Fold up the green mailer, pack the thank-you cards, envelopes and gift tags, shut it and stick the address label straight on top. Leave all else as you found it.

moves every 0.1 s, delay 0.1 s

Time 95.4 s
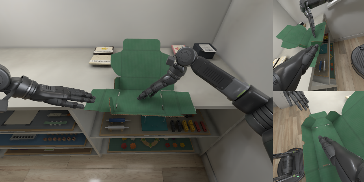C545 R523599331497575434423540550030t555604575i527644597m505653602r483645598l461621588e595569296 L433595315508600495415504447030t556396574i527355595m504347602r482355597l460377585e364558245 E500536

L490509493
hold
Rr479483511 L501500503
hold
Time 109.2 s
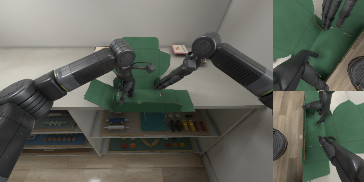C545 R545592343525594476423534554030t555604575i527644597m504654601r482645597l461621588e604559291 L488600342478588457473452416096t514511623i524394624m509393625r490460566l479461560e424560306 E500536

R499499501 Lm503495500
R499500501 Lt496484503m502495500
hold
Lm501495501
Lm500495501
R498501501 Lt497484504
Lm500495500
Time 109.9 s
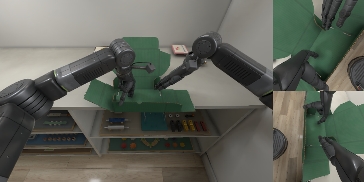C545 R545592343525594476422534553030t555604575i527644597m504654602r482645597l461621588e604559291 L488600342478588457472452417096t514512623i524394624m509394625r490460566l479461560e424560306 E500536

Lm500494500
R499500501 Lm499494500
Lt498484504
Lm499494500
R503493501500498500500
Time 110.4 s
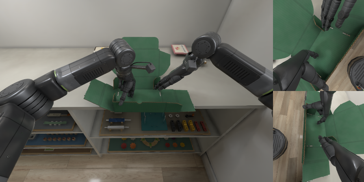C545 R545593343525594476422534553030t555604575i527644597m504654602r482645597l461621588e604560291 L488599342478588457472452417096t514512623i524394624m507394625r490460566l479461560e424560306 E500536

R511480502501494501500m500500501 Lm499494500
R517465503503491501500
R518454503503490501500
R513458503502492501500m500501499 Lt499484504m498494500
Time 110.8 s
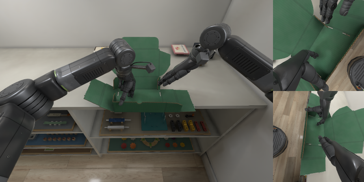C545 R550584344526595481418532547030t555604575i527644597m504654602r482645597l461621588e605557290 L488599342478587457471452417096t514512623i524394624m507394625r490460566l479461560e424560306 E500536

R506473502m500502498
R501491501
hold
Lt500484503
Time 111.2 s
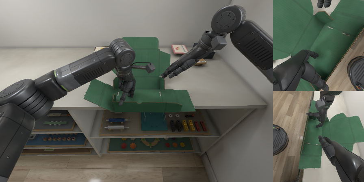C545 R552575344526595483415531543030t555604575i527644597m504654601r482645597l460621588e605552290 L488599342478588457471452417096t514512623i524394624m507394625r490460566l479461560e424560306 E500536

hold
R499500499
R503504486499503501500e514502488
R510509468498508503500 Lt500486503m498493500
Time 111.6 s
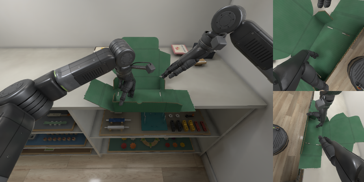C545 R553575343526595483416531544030t555604575i527644597m504654601r482645597l460621588e607553289 L488600342478588457471452417096t515511623i524394624m507394625r490460566l479461560e424560306 E500536

R515512454497511505500l500499500
R517512450497512506500 Lm498493500
R516512450496512506500l499502497
R516513451496512506500l499504495
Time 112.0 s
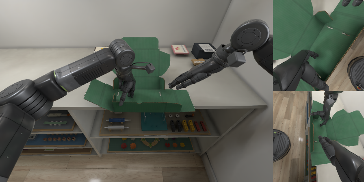C545 R558580325516596477421527555030t555604575i527644597m504654602r482645597l461619590e621557274 L488600342478588458471453417096t515511623i524394624m506394625r490460566l479461560e423560306 E500536

R515513451496511506500
R515514452496511506500 Lt499487503
R510520459497509505500
R503529469497507503500
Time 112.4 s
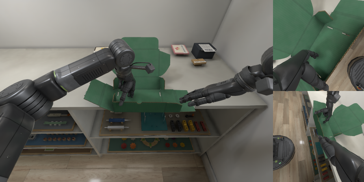C545 R563585308506596472427523564030t555604575i527644597m504654602r482645597l460620589e630557258 L488600342478588458471453417096t515511623i524394624m506394625r490460566l479461560e423560306 E500536

R495539481
R491542492 Lt500488503
R496532508499498500500 Lt500489503
R503514524499496499500e495506516 Lt500490502m498493499
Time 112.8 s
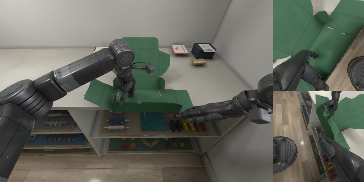C545 R562599300503595469429523567030t555604575i527643597m504654602r482645597l460620589e633558247 L488600342478588458471453417096t515511623i524394624m506394625r490460566l479461560e423560306 E500536

R507500536499494499500
R505496538499493498500 Lt500490502
R500496537499491497500 Lt500491502
R496495537499490497500m499500500 Lt500492502
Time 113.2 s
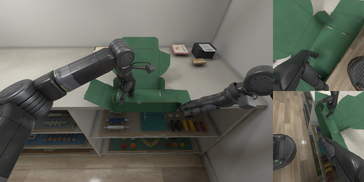C545 R564600314508594468424526559030t555604575i527643597m505654602r482645597l460620589e629561259 L488600342478588457471452417096t515512623i524394624m506394625r490460566l479461560e423560306 E500536

R490495536499488496500m499500499
R485496535499487496500
R479497532499484495500 Lt500492502
R477497528499483495500 Lt500492502
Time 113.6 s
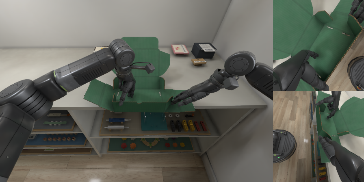C545 R561599326516593468417530547028t555604575i527643597m505650606r482645597l460620589e622563271 L488600342478588458471453417096t515512623i524394624m506394625r490460566l479461560e423560306 E500536

R477497524499481495500m499503495 Lt500492502
R480497520499481495500i500501499m499504494 Lt500493502m498491500
R480497516499480495500i500502498m500503496
R479497513500479495500e472492524
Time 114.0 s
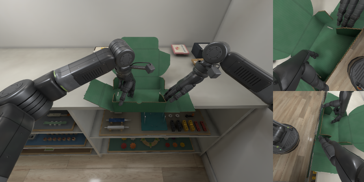C545 R554598335529591472410536525028t555604575i526642599m504651605r482645597l460620589e610563285 L488600342478588458471453417096t515513623i524394624m506395625r490460566l479461560e423560306 E500536

R477498508498479497500m501503496 Lt500493502
R477499503497480498500 Lm498490499
R485499500i501501499 Lt500493501m498489499
R496499500500498500500i502501498
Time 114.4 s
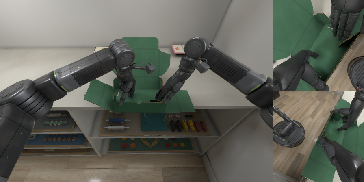C545 R546597338540589479409540498028t555604575i526642599m505651606r482645597l460620588e597561295 L488600342478588458471453417096t515513622i524394624m507395625r490460566l479461560e424560306 E500536

R509500499501508501500i502500499 Lt499494501
R517500498502515502500i502501498 Lm498489499
R520492496502518502500i502503496 Lt499496500m498489499
R517480494502517502500
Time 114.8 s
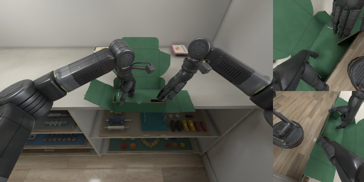C545 R550597337536590476408539510028t555604575i527643597m505651606r482645597l460620588e601561293 L488600342478588458471453417096t516512623i524394624m507394625r490460566l479461560e423560306 E500536

R512465493501513502500 Lt499496501
R509455493501510502500 Lt499496501m498488499
R505463495500506502500
R502481498i499499502
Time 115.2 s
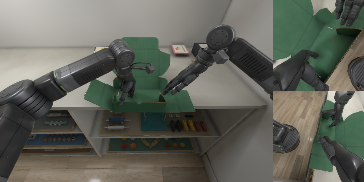C545 R555584334529592473411536527029t555604575i528645594m505651606r482645597l460620588e608558288 L488600342478588458471453417096t515512622i524394624m506395625r490460566l479461560e423560306 E500536

R499496500499501500500i499498503
Lm497487498
hold
hold
Lt499495501m498486498
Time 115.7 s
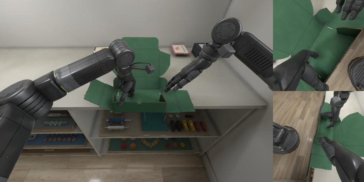C545 R555582334528592472411536528028t555604575i527644597m505651606r482645597l460621588e608556288 L488600342478588458471453417096t515511622i524394624m506394626r490460566l479461560e423560306 E500536

hold
hold
hold
Lm498486498
hold
Lm498485497
R499500501
hold
hold
hold
hold
Lm498485497
hold
hold
Lm498484497
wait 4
R495506507503500507500e504504496
R490512514505501515500e507512493
R488516518507502521500e508519491
